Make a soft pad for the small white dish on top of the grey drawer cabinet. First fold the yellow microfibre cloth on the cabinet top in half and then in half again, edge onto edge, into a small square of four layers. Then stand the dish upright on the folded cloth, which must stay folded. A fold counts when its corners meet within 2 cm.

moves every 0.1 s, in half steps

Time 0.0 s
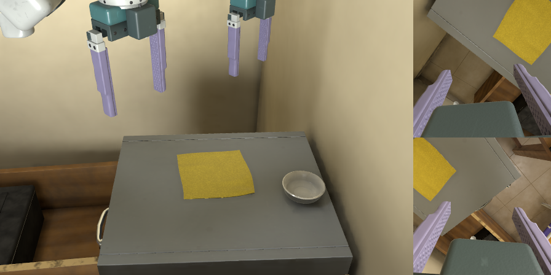C536 R473579381500600500432500427080e423531361 L519595440500600500432500426080e492544488

L500500500500500500460
R492500490 L495508486500496500460
R477500475e478492467 L488522465500488500460
R462500460e464488450 L477540439500480500500
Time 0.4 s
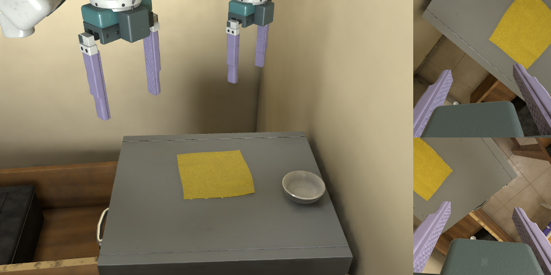C536 R470579378500600500432500427080e421530358 L518598435500600500436500423074e492546485

R453500448e453484442 L470554415500470500460
R449500446 L465564406500464500460
R449500444 L465568404500460498468
R456500452 L467570407498454498500
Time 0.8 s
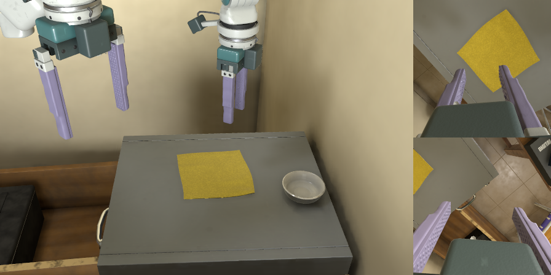C536 R460579367501600500432500427080e411529347 L511611416500600501459501409038e490555469

R464500462 L467574407498448498500
R479500477 L472574417498442500500
L477572433498438500500
L486560457500444498500
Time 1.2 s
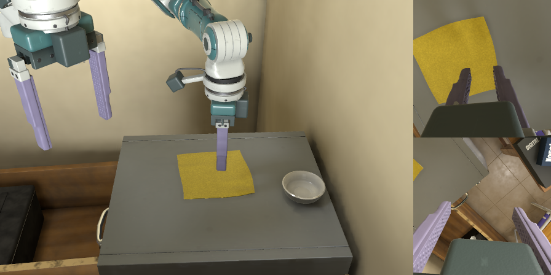C536 R456579363500600500432500427080e405529343 L505626401499600500499500400028e483561452

L493542478500456498500
R500500500 L500524492498472498500
hold
L500502502
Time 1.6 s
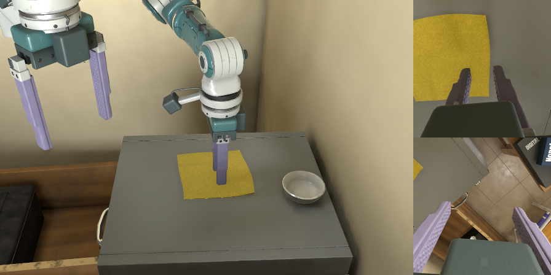C536 R456579363500600500432500427080e405529343 L504631399500600500515500401028e480563448

hold
hold
L500518496
L498538494
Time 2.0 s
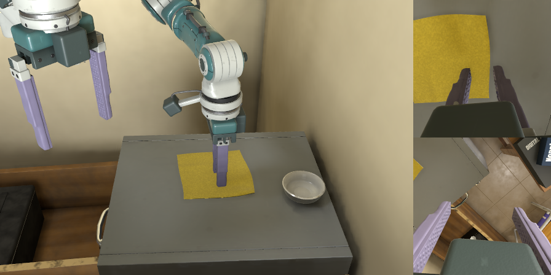C536 R456579363500600500432500427080e405529343 L504633399500600500515500401028e479563448

L498546494
L498540496
L500534498
L500526498
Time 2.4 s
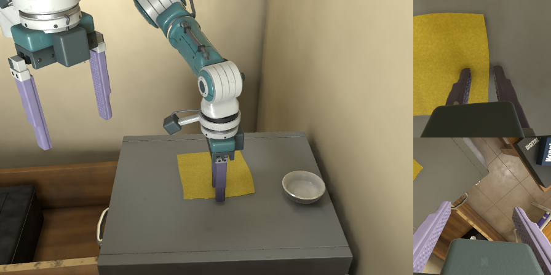C536 R456579363500600500432500427080e405529343 L504641398500600500515500401028e477563443

L500516500
hold
hold
L500506502500500500492
L498504504500500500485
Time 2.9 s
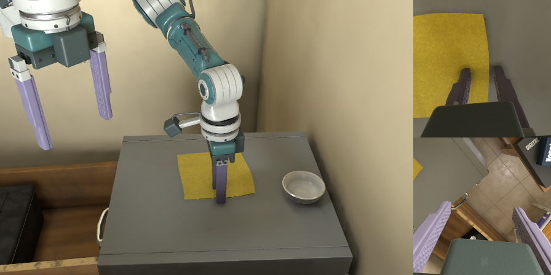C536 R456579363500600500432500427080e405529343 L504642398500600500515500401028e477562442

L498504506
L498504508498500500481
L498504508
L496504508500500500495
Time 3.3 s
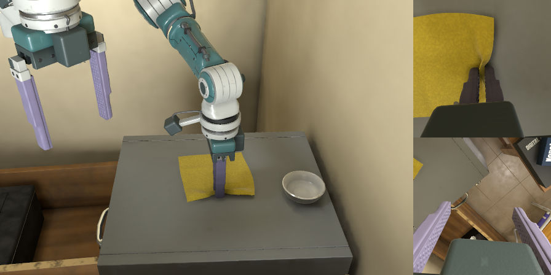C536 R456579363500600500432500427080e405529343 L504642399500600500515500401006e477563444

L496504510
L496504510
L496504510
L496504508
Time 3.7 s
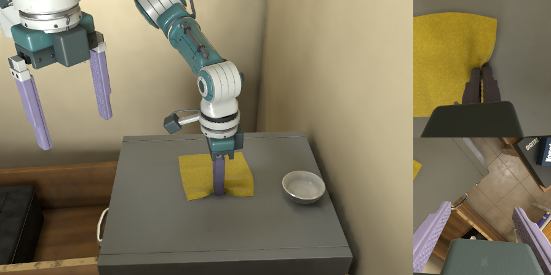C536 R456579362500600500432500427080e405529343 L504642400500600500515500401002e477564446

hold
hold
L496496506
L496486508498500500500
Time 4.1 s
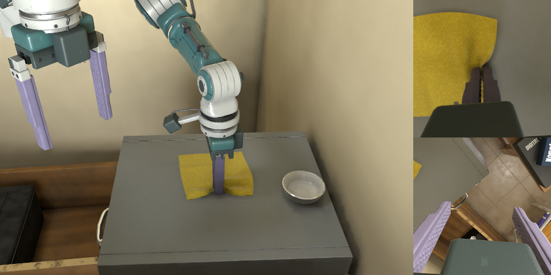C536 R456579362500600500432500427080e405529343 L504641401500600500515500401002e477564447

L498472510492500498500
L499464514484500499500
L497458526472500497500
L496456538464500496500e502508628
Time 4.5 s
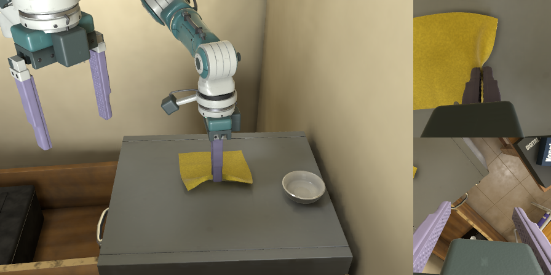C536 R456579362500600500432500427080e405529343 L503635404502599489515488402002e478567460

L492462550458500494500
L491470553460500494500
L494482534474500497500
L499492512488500499500
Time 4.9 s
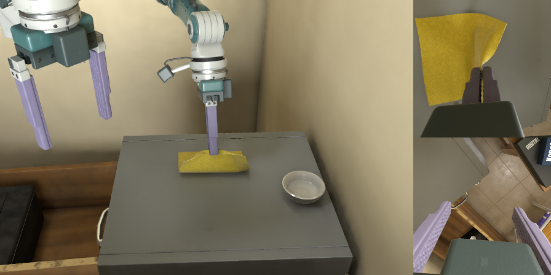C536 R456579363500600500432500427080e405530343 L502628413506593464514464408002e476566485

hold
hold
hold
hold
hold
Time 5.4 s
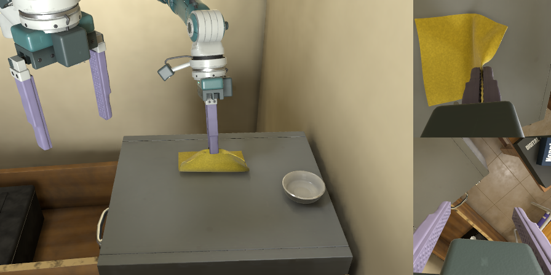C536 R456579363500600500432500427080e405530343 L502628413506593463514462408002e476566486

hold
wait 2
L495506524484504499500
L492512546466510498500
L491520559462512496500
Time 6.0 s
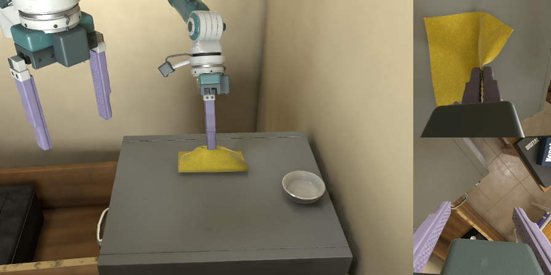C536 R456579363500600500432500427080e405530343 L501630419505586449510449414002e473563494

L494526548466508496500
L496530536476504497500
L500534532484504497500
L499528520
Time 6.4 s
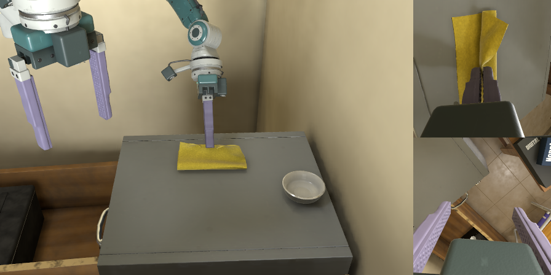C536 R456579363500600500432500427080e405530343 L500636427504577436505436423002e469560502

L498520510498500498514
L500510504500500500500
L500504502
hold
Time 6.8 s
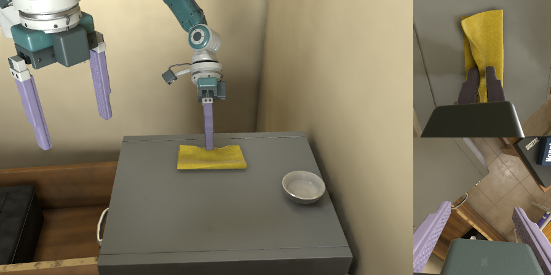C536 R456579363500600500432500427080e405530343 L500638428504577436505436423014e468561502

hold
hold
hold
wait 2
L500492506500502500500
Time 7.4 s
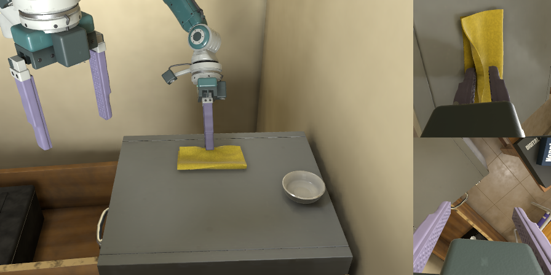C536 R456579363500600500432500427080e405530343 L500638428504577436505436423016e468561502

L502482510502508498500
L507476512510526492500
L510476508517544485514
L514478501521552481500
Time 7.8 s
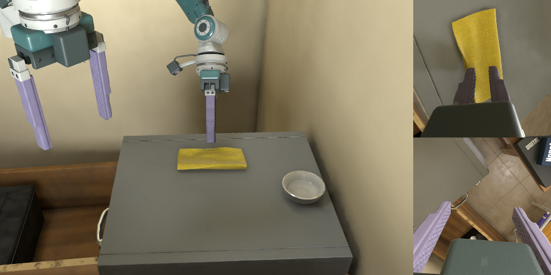C536 R456579363500600500432500427080e405530343 L501634430498581441488441420016e472557502

L516478495521556481500
L520482491521556481500
L521484489521554483500
L523486485523554483500
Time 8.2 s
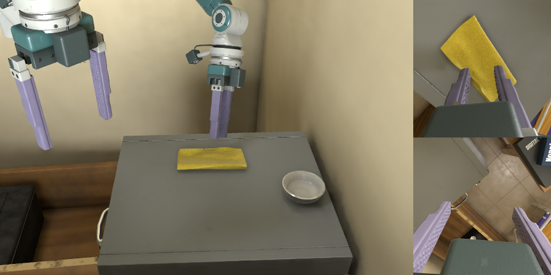C536 R456579363500600500432500427080e405530343 L505630428489589456450457425030e480556495

L523488483523556481500
L523490483521556481500
L521494483521554481500
L519496483521554481500
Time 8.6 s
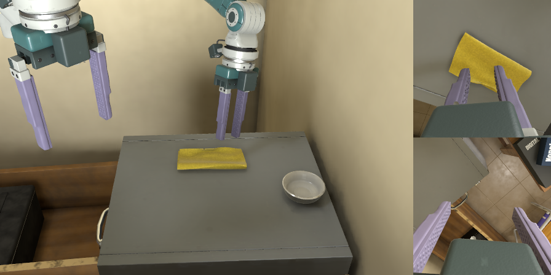C536 R456579363500600500432500427080e405530343 L510628425488596476419477446030e486556483

L517498483521554481500
L515500487521554481500
L512504489521552481500
L506504494517542485500
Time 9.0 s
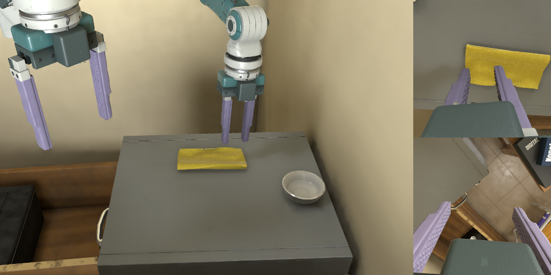C536 R456579363500600500432500427080e405529343 L513628422496600494402494479030e489556473

L502504498512530489500
L502502500506516496500
L500500500502506498500
hold
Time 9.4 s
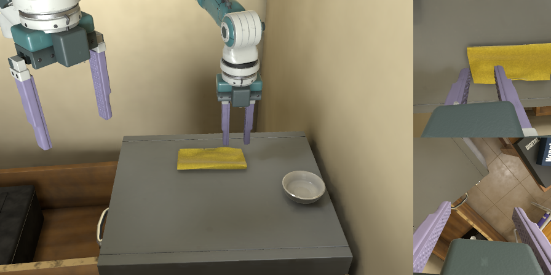C536 R456579363500600500432500427080e405530343 L513628421500600500400500494030e489556470

hold
hold
L508514502500500502500
L516528505500502506500
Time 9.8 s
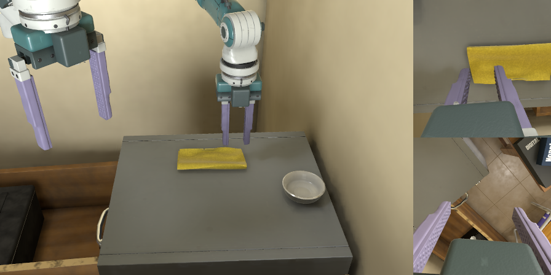C536 R456579363500600500432500427080e405530343 L514629422500600500400500493030e489557470

L518538505498504508500
L514542505498506506500
L508540504500506506500
L504536502500504504500
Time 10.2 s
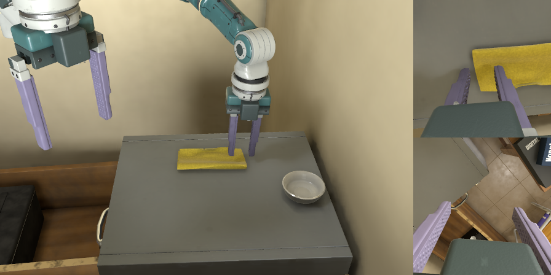C536 R456579363500600500432500427080e405530343 L516637423494600500400494497030e488558464

L504528500
L500524500500500500492
hold
L498506498500500500485
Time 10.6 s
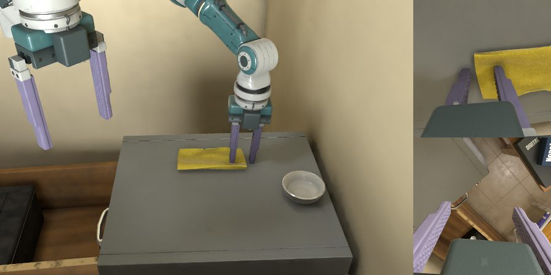C536 R456579363500600500432500427080e405529343 L517642423493600500400493498028e487559460

L492506498
L486504499500500502491
L484504501
L488504503500500500495
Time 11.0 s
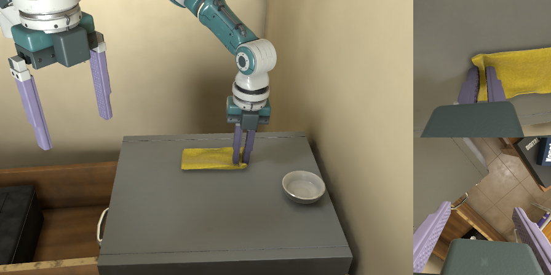C536 R456579363500600500432500427080e405530343 L516642422493600500400493498010e486559461

L488504503500500500495
L490506502
L490506502
hold
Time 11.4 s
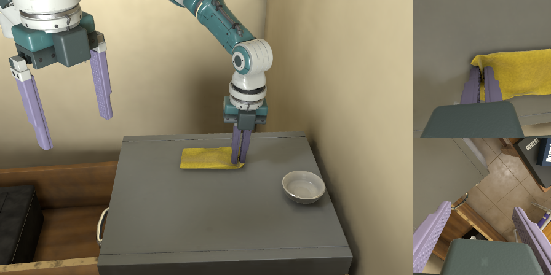C536 R457579363500600500432500427080e405530343 L515642422493600499400493498005e486560462

L492506502500500500490
L494504502
L494496502502500494500
L492486502501500486500
